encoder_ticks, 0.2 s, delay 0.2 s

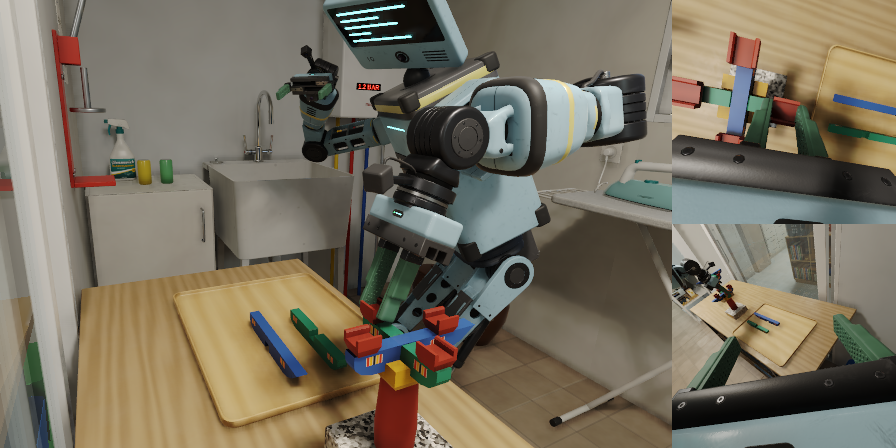R joints 92 35 -26 134 -101 74 24, 421 -56 1193, 41 85 -33, 90 -44 -4, 110. L joints 80 107 -61 89 -82 60 5, 379 717 952, 36 13 -93, 34 -94 -1, 28. Torso joints 392. Base. Camera 507 1177 1179, -15 -95 -27, -99 15 4
3099,2444,1748,3577,899,2884,2325,110,2954,3266,1358,3064,1120,2734,2104,28,392,0,0,2048

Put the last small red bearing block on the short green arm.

3099,2444,1748,3577,899,2884,2325,110,2956,3268,1354,3064,1126,2728,2100,46,392,0,0,2048
